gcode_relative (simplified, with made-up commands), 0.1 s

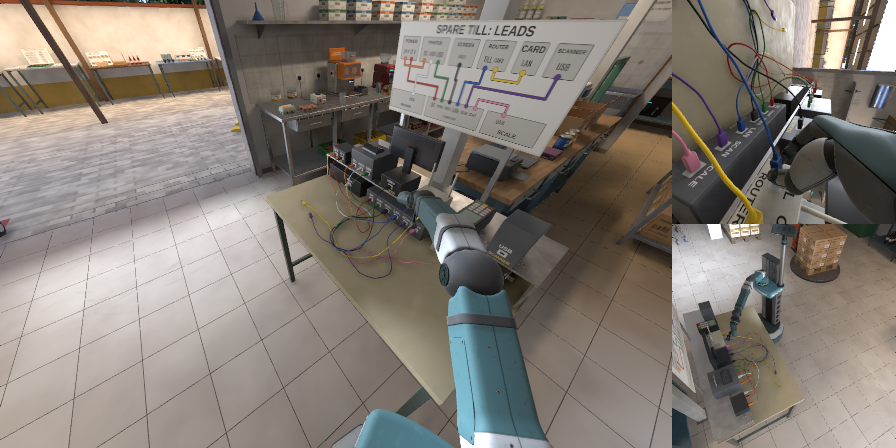R 829 351 190, 72 -25 -65, 31 95 -2, 0, tips 17 35 124, 16 60 125, 6 40 69. Base. Head 32 42. Camera 11 218 766, 63 40 -67, 54 -84 0

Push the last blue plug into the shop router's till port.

G91 G1 X1.0 Y-0.6 Z0.4
